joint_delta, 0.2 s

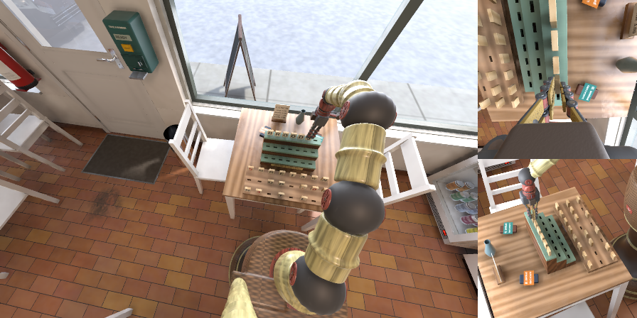R joints 8 44 18 66 0 52 -98, 754 -98 939, -1 0 -100, 100 0 -1, 11. Torso joints 282. Base. Camera 47 202 1757, 50 9 -86, 18 -98 0

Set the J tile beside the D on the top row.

R500501500500500500500515 B500500500
